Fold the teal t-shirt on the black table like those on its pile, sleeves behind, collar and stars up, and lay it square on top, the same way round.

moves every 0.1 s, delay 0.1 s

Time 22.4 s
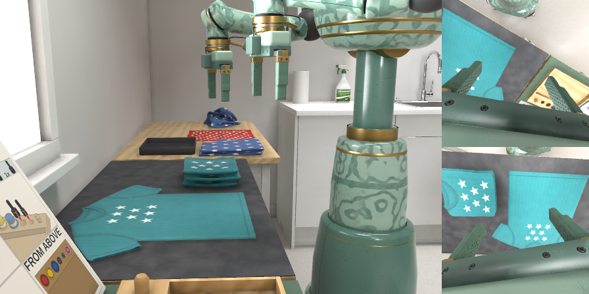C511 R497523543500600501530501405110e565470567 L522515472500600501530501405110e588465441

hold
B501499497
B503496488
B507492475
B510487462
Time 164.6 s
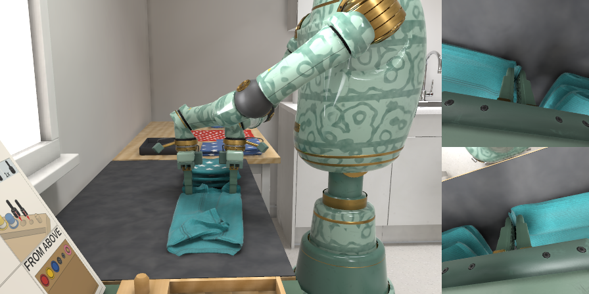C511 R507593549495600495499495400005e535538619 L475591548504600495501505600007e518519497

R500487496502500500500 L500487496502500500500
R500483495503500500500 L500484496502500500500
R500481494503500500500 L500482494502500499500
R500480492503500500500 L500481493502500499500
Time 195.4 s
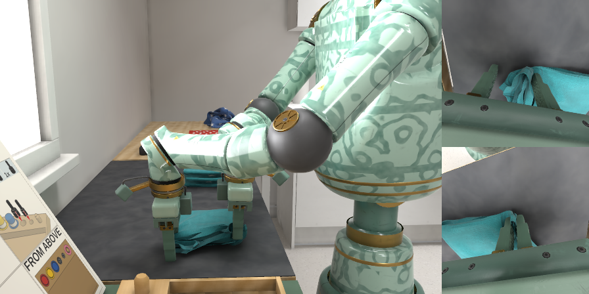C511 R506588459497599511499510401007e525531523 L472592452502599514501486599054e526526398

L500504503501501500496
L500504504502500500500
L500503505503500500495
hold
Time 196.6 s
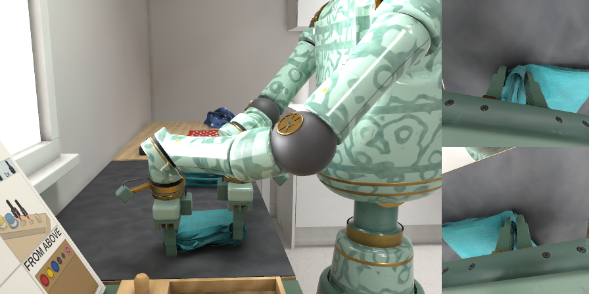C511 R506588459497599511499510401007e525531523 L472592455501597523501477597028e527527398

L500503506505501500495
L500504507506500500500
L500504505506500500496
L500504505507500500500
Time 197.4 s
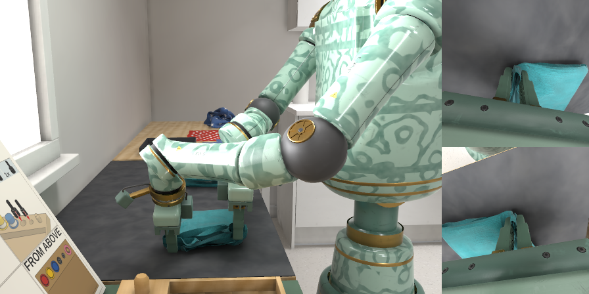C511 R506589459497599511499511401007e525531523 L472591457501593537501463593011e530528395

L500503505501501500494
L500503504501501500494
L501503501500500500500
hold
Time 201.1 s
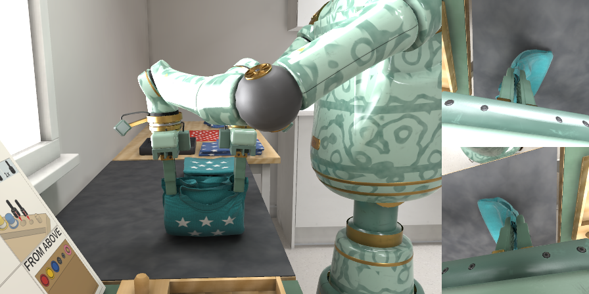C511 R506560457494600499503499400007e516523527 L473560456506600501497500600007e513507397

R500475496495498499500 L500474493493498499500
R501474494493497499500e494494501 L501473491493497499500
R501472493493496500500e495494500 L501471490493497499500
R502471491493496500500e494492498 L501471488492497499500
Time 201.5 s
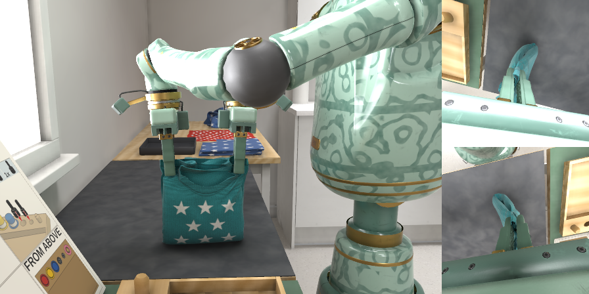C511 R506550454495599490507490401007e513520527 L473549452507599491493509599007e509498396

R501471490493497499500e494491497 L501471486492497499500
R501474490493497499500 L502473485492497499500
R501476490493496499500 L502476485493497499500
R502480489493496499500 L502479485493497499500
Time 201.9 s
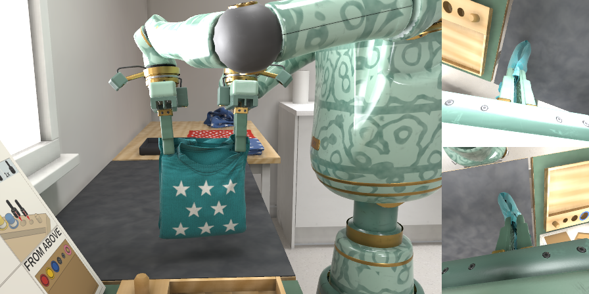C511 R506538450496598480511481403007e511516526 L473537446508598481490520597007e506486395

R502483489493497499500 L502483485493497499500
R501486489493497500500 L502486486493497499500
R501488490493497499500 L501488486493497499500
R501489490494497499500 L501489486494497498500
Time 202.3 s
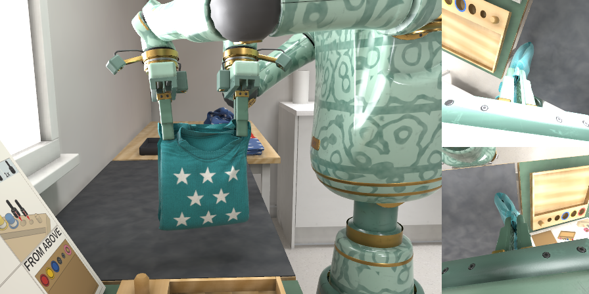C511 R507532446499595470516471406007e511516524 L474531440511595472486529595007e506478394

R501490489494497499500 L502490486494497498500
R502491489494497499500 L502491486494497499500
R502493490494497499500e502501496 L502492486494497499500
R501494490495497499500e501499497 L501493487495498499500e501485498
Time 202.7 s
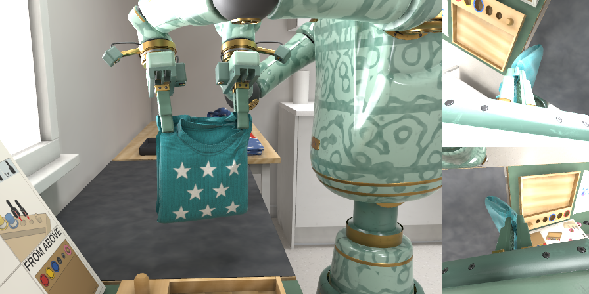C511 R507528441502593462519463409007e513517521 L474527434514593465483537591007e506472393

R501495490495497499500 L501495488496498499500e501485499
R501496491496498500500 L501496489496498499500e502486498
R501497492496499500500 L502497490496498499500e501488500
R501498493497499500500 L501498491496498500500
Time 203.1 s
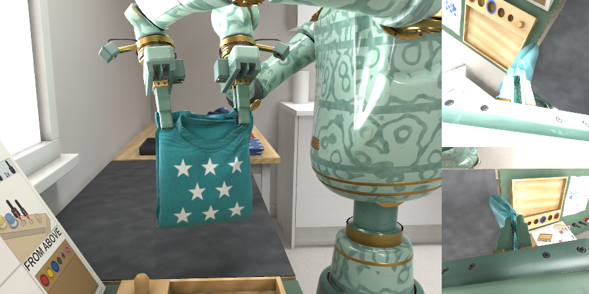C511 R507526437505590456522456413007e514518519 L475525429517590459480543588007e507466392

R500499496498499500500
L501499498
hold
R501499500
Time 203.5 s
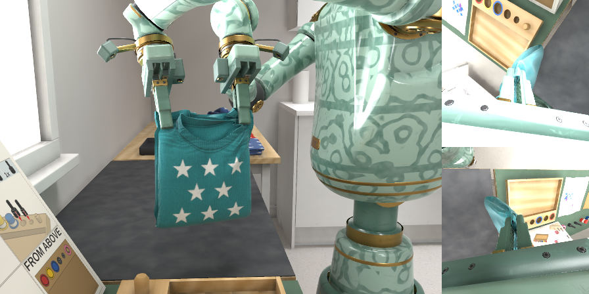C511 R507526436505589455523455414007e515518519 L475525427517589458479545587007e507465392

hold
hold
hold
R502499500
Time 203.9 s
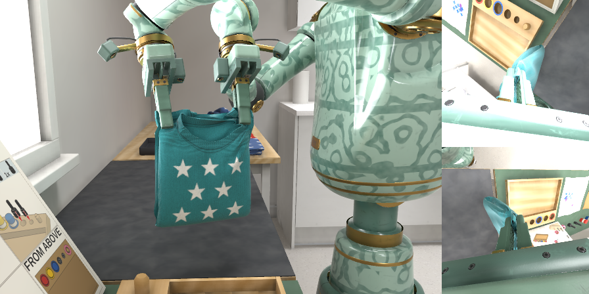C511 R507526436505589455523455414007e515518519 L475525427517589458479545587007e507465392

hold
hold
hold
hold
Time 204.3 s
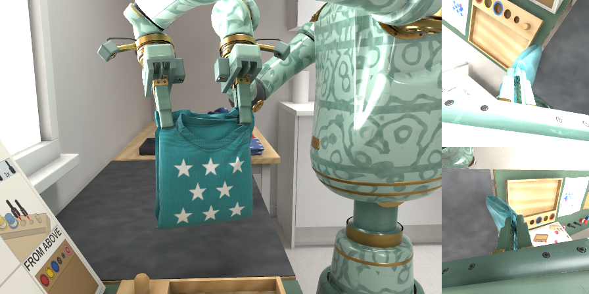C511 R508526436505589455523455414007e515518519 L475525427517589458479545587007e507465392

hold
hold
hold
hold
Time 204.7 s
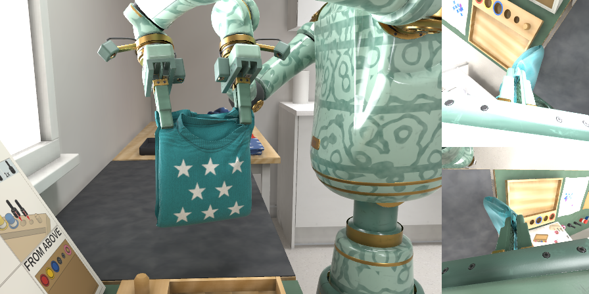C511 R508526436505589455523455414007e515518519 L475525427517589458479545587007e507466392

hold
hold
hold
hold
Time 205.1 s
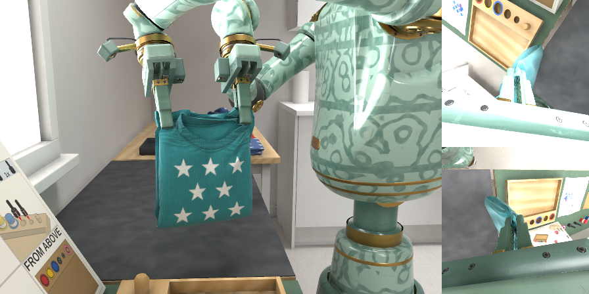C511 R508526436505589455523455414007e515518519 L475525427517589458479545587007e507465392

hold
B500498500
B500494498
B500486496
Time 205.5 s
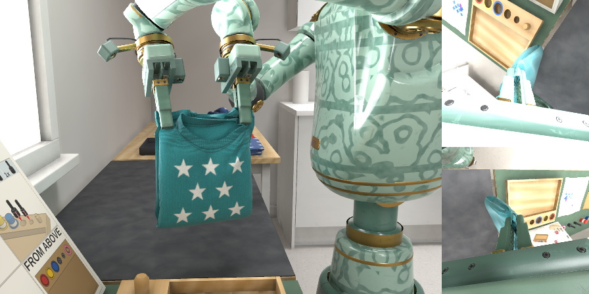C511 R508526436505589455523455414007e515518520 L475525428517589458479545587007e507466393

B500478493
R500499503 L500499503 B500470492
B500463490
B500456488
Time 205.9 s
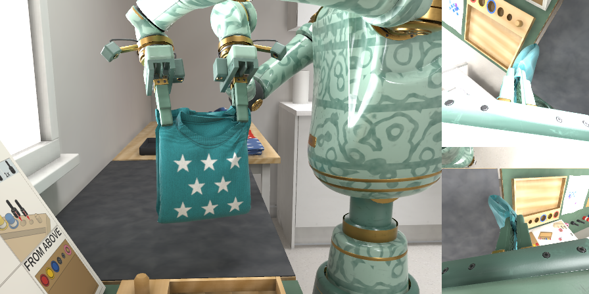C511 R506526448504589455521455413007e515518533 L473525440516589458481545587007e504466406

B500450485
B500445484
B500441483
B500438483
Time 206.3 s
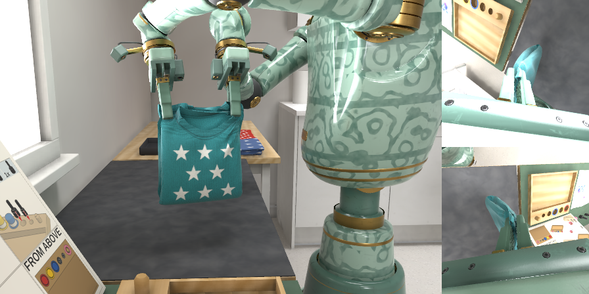C511 R504526473502589455517455412007e517518559 L471525466514589457485545588007e500466433

B499435482
B499434481
B500434481
B500434481
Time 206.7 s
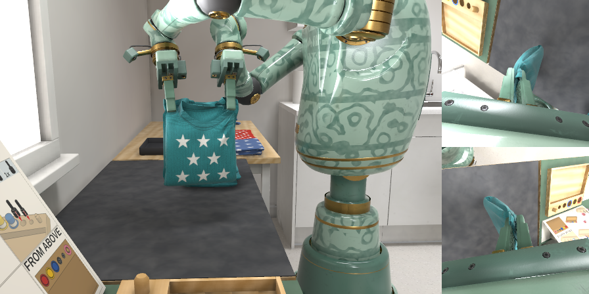C511 R503526504500589455513455412007e521518590 L470525500512589456490545589007e497466465

B500436482
B499439483
B500443484
B500448485
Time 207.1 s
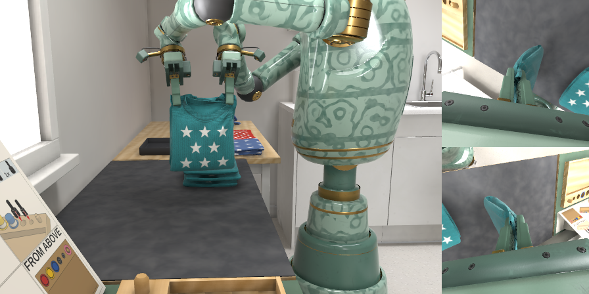C511 R504526535497589455508455411007e526518619 L470525533509589455494545589007e496466495

B500453486
B500460488
B500466491
B500474493
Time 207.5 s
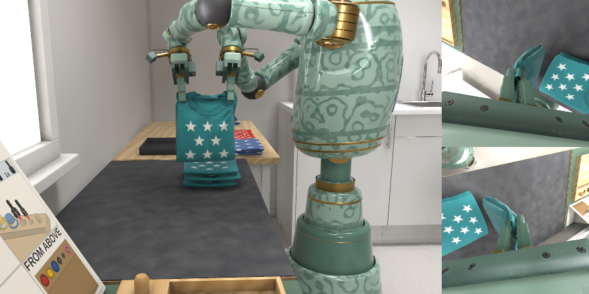C511 R505526557496589455505455411007e530518638 L472525556508589455497545589007e496465516

B500481495
B500490497
hold
hold
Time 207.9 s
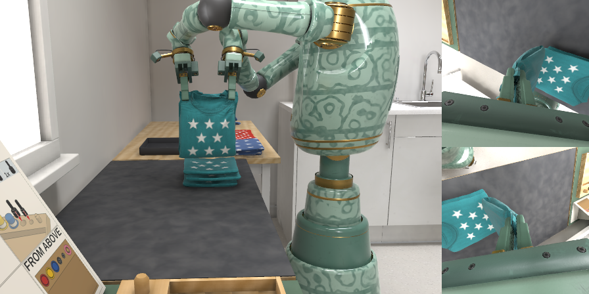C511 R506526565495589455504455411007e531518644 L472525564507589455499545589007e496465522

hold
hold
hold
hold
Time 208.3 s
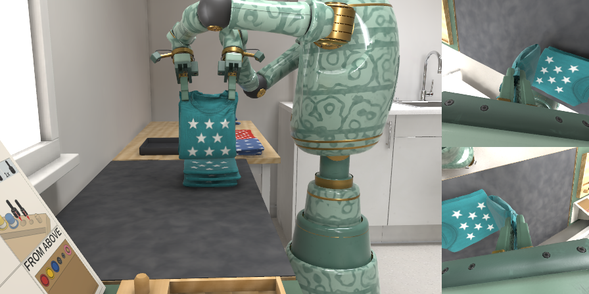C511 R506526565495589455504455411007e531518644 L472525564507589455499545589007e496466522

hold
hold
hold
hold
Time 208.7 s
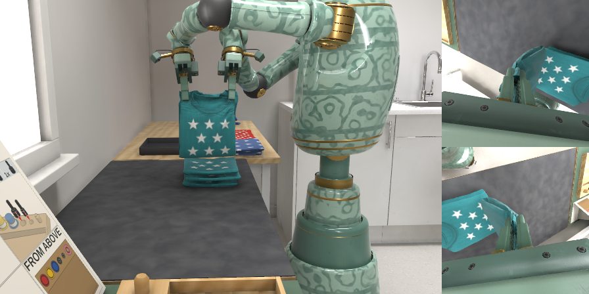C511 R506526565495589455504455411007e531518644 L472525564507589455499545589007e496466522

hold
hold
hold
hold
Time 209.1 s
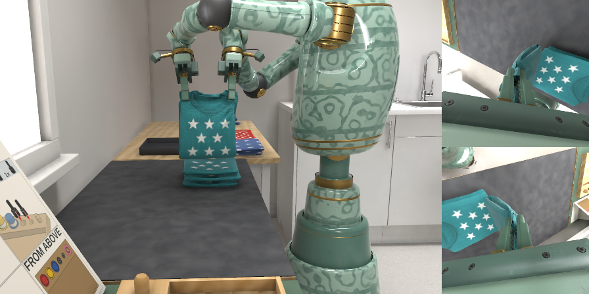C511 R506526564495589455504455411007e531518644 L472525563507589455499545589007e496466522

hold
hold
hold
hold
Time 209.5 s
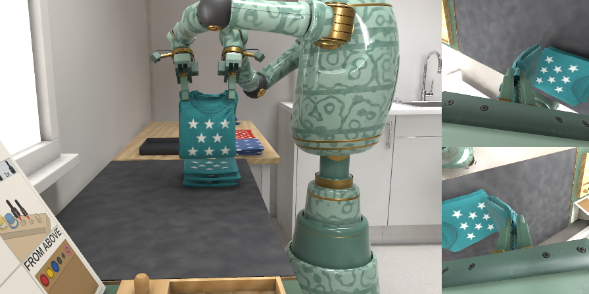C511 R506526564495589455504455411007e531518644 L472525564507589455499545589007e496466522

hold
hold
hold
hold
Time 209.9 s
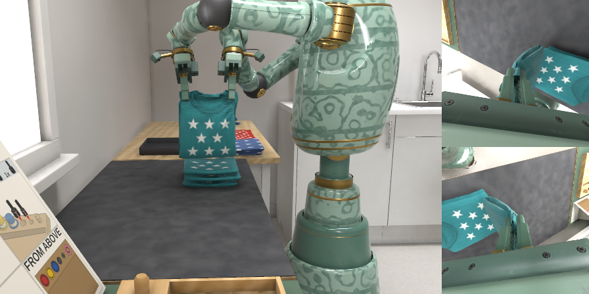C511 R506526564495589455504455411007e531518644 L472525564507589455499545589007e496466522

R501503500 L501503500
R501506500 L501506500
R502508501 L502508501
R502509501 L502508501
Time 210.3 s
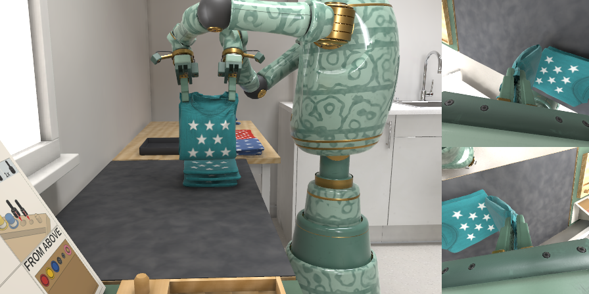C511 R506528564495589455504455411007e532520644 L473527563507589455499545589007e496467522

R502509502 L502509501
R502509502500499500500 L502510501
R502509502 L502509502
R502510503 L502509502499499500500
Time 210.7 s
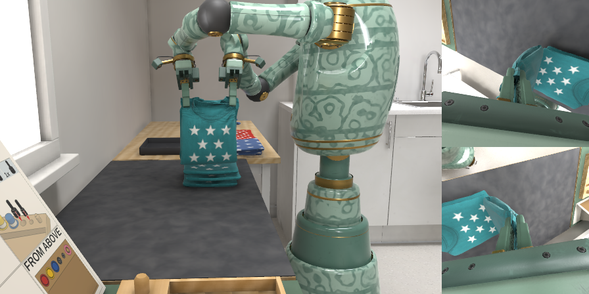C511 R507531565496589455505455411007e534522645 L473531564507589455499545589007e495470522

R502509503499500500500 L503509503
R501508504 L503508503500500500500
R501507506500500500500e506507503 L502507505
R501506508e506507504 L501506508
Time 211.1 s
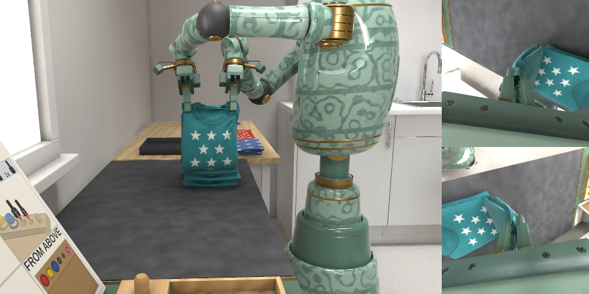C511 R507535567496589454505454411007e537526647 L474535565508589455498545589007e495472524

R500506511 L501506511
R500506514501500500500 L500505514501500500500
R500505515 L499505516
R499505516 L499505516
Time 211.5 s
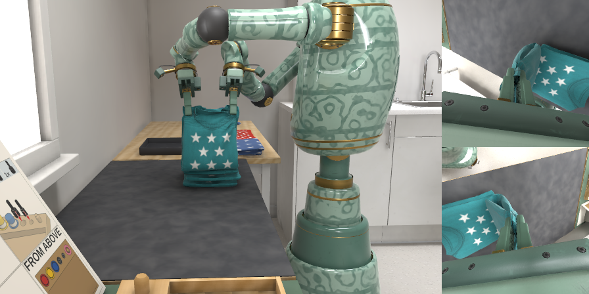C511 R507538572496589455505455411007e538528651 L474537570508589456498545589007e495475529

R499506516 L499506516
R500508515501500500500 L499507515501500501500
R500509514 L500509515
R500510513501500500500 L501510513501500500500
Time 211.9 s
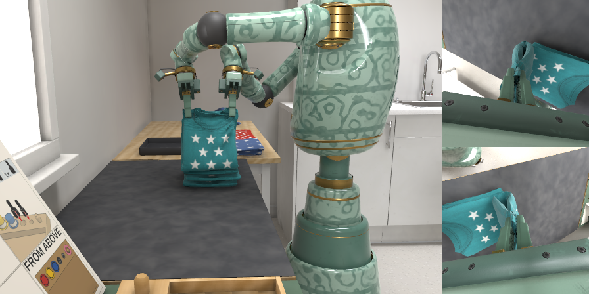C511 R507541578496590456505456410007e540529656 L473540577507590456497544590007e494477535

R500511514501500500500e509508508 L500511513501500500500
R500512514501500500500 L500512514
R500513513501500500500 L500513514501501500500
R500513513501500500500 L500513513
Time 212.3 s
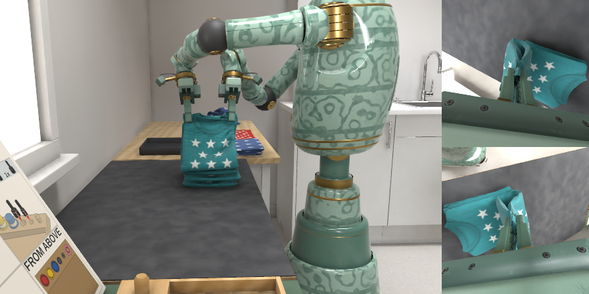C511 R507546584496590457505457410007e544533660 L473545582508590457497543590007e495482540

R500513513501500500500 L500513513501500500500
R500513513501500500500 L500513513502500501500
R500512513501501500500 L500512513
R500512513502501500500 L500512513
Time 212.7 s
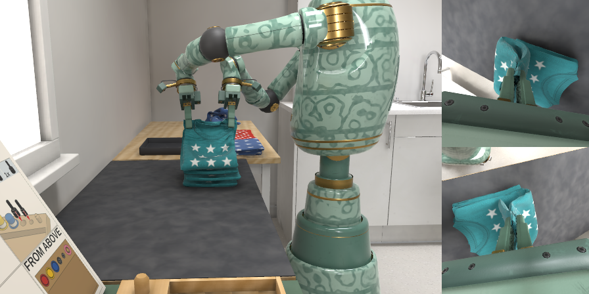C511 R507552589496591458505459409007e547535664 L473551588507591459498541591007e496486545

R500512513 L500512513501500500500
R500513513501500500500 L500512513
R500513513501500500500e511506506 L500512512501500500500
R500512513e510506505 L500512512
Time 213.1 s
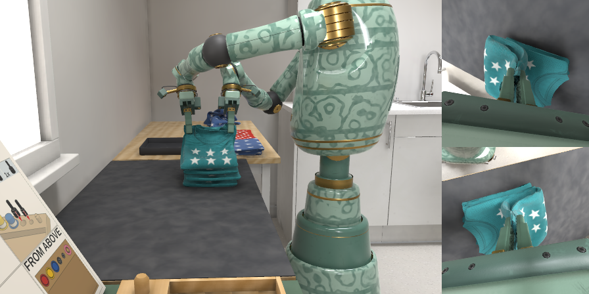C511 R506557595496592460505460408007e551537667 L473556594508591460497540592007e498491551

R500512512501500500500e509505505 L500512512502500501500
R499511511 L500512511
R500511509501500501500 L500510509
R500510509502500501500 L501510509501501500500
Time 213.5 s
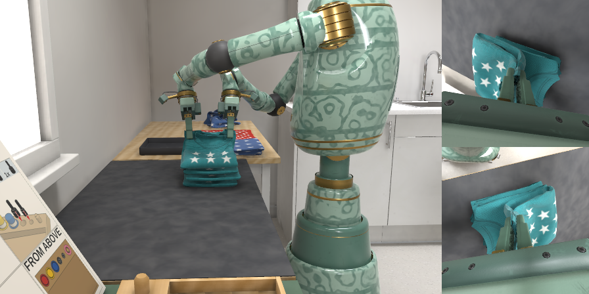C511 R506562600496592461505461408007e555539670 L473561598507592462497538592007e500494557

R500509508 L500509508
R500509507 L500509507501500500500
R500509506 L500509506
R500508505501500500500 L500508505
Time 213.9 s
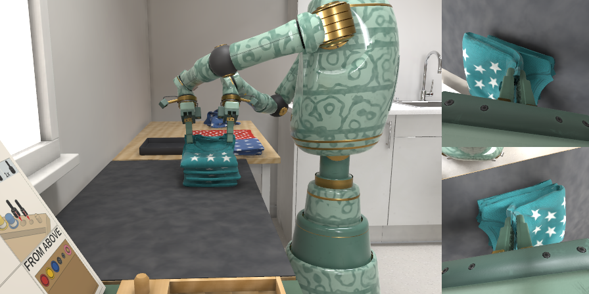C511 R506566603495593462505463407007e557540671 L473565601508593463497537593007e503497561

R500508505 L500507505
R501507504 L500507504501500500500
R501506503 L500506504
R500505502501501500500 L500505502501501501500
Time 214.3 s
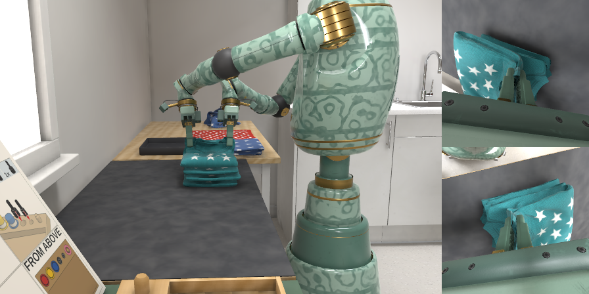C511 R506569605495593463505463407007e559540672 L472569603508593464497537593007e504498564

R500503502
R501501500500500500500 L500501500
hold
hold
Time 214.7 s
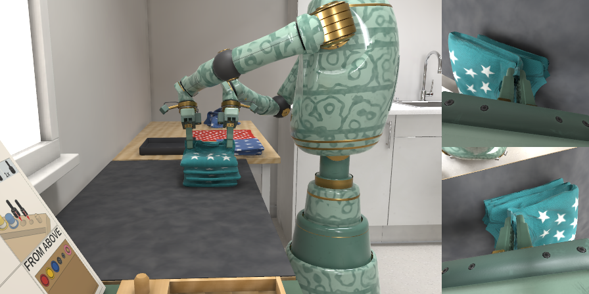C511 R506571605495593464505464407007e559541672 L472570604507593464497536593007e504499564

R500499500
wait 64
R500500501 L501500501
R500501502501500500500 L501500503501500499500
R500501503 L500501504
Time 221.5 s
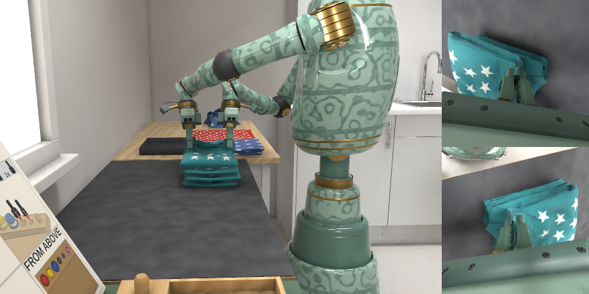C511 R506571606495593464505464407007e559541672 L472570604507593465498536593007e505499564

R500501503501500500500 L500501504
R500502503501500500500 L500501504501500500500
R500502503 L500501504
R500502503501500500500 L500502505501500500500
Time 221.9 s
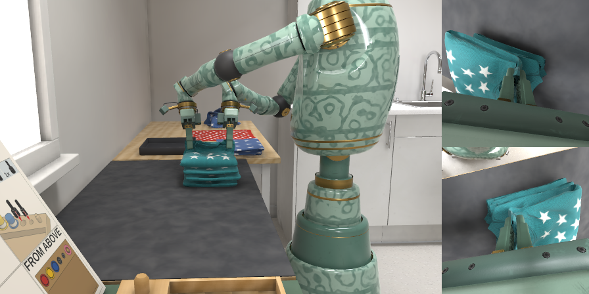C511 R506571607495594465505465406007e559540673 L472570606508594466497535594007e506499566

R500502504 L500502505501500500500
R500502504502500500500 L500501505501500500500
R500501504 L500501504501500500500
R499501503 L500501503501500500500
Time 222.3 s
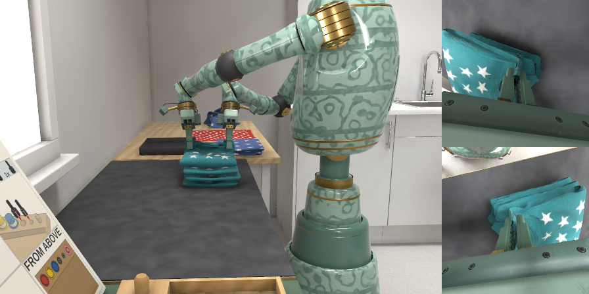C511 R505572608495594467505467406007e559540674 L472571608508594467497533594007e507500569

L500501503501500500500
hold
hold
R501500500
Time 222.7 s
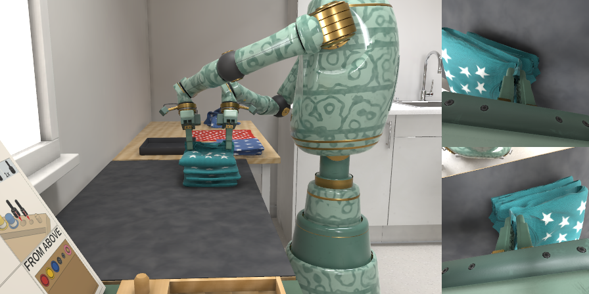C511 R505573609495594467505467406007e559540674 L472572609508594468497533594007e508500570

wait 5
L501499499
hold
R501500499501500500500 L501500498
R501500498 L501500497
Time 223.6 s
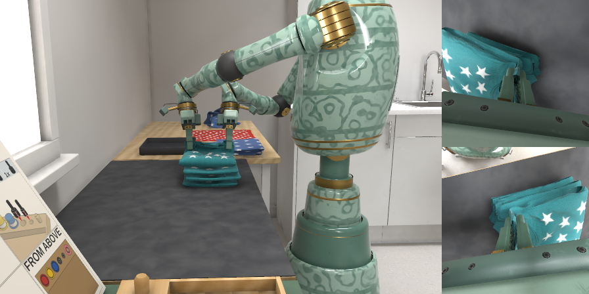C511 R505573609495594467505467406007e559540674 L472571608508594468497533594007e507500569

L501500496
R501499498 L500499496
R501499498 L501500496
R501500498 L501500496
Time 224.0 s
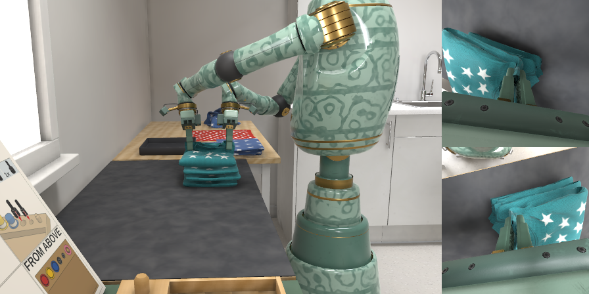C511 R506572608495595468505468405007e559540673 L472572607508594468497533595007e506500566

R501500498 L501500496
R501500498 L500499496
R501500498 L501499497
L501500497
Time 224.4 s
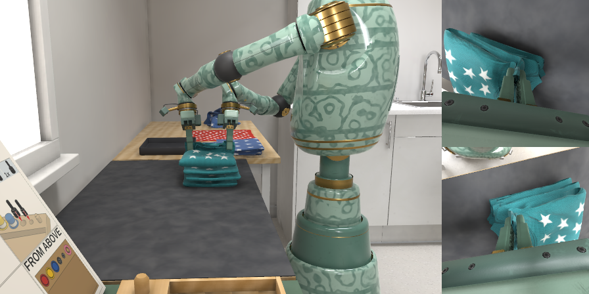C511 R506572607495595468505468405007e559540673 L472572605508594468497533595007e505500564

hold
hold
hold
hold
L500499500500500501500
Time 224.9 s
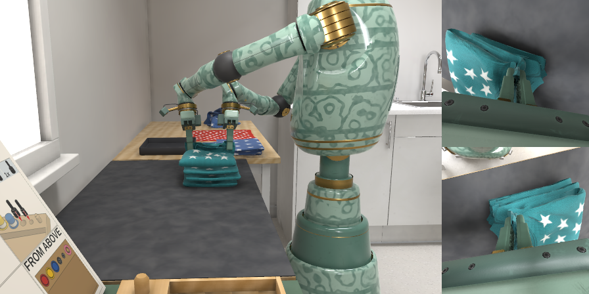C511 R506573607495595468505468405007e559540673 L472572605508594468497533595007e505500563

L500499499
hold
hold
hold
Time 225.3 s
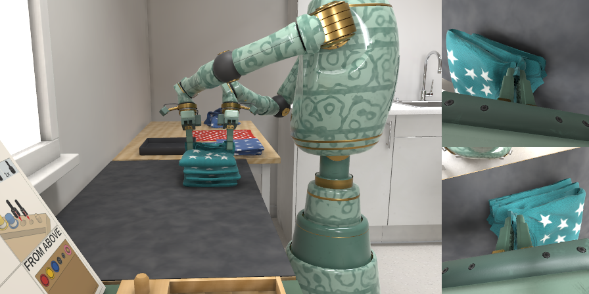C511 R506573607495595468505468405007e559540673 L472571605507594468497533595007e504500563

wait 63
R500496499 L501497500
R500493498499501499500e499500497 L501493499
R501491497 L500490498499501500500
R501490496498500500500 L500490497498501500500
R501488495 L501489497498500499500
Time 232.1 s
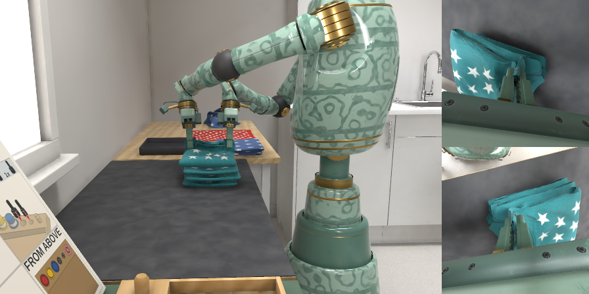C511 R506570606496594467504467406007e558540672 L472569604507594467497533594007e504498562

R501487495498500500500 L501488496498500499500
R501487493497500500500 L501487495498500500500
R500486493 L501487494498500500500
R501485492498500500500 L501485494
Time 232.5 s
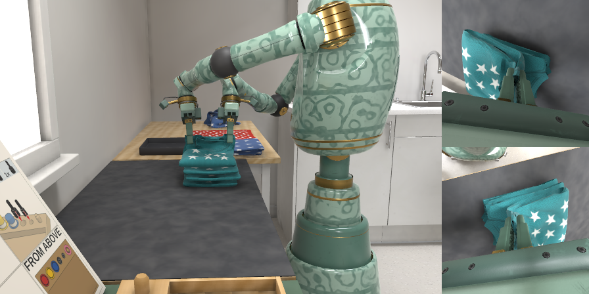C511 R506565604495593463504463407007e556539672 L473564602507593464497536593007e502496559

R501485491 L501484493498500499500
R501484489499500499500 L501484490
R502483487499500499500 L501484487
R502483484499500500500e490496490 L502483485499500500500
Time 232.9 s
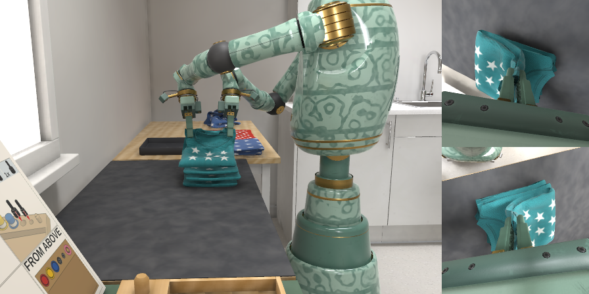C511 R506558600496592462504462408007e551536670 L473557599508592463498538593007e499492554

R502482482498500500500 L502482483
R502482482 L502482482499500500500
R502483482 L502483482498500500500
R502484482499499500500 L502484482
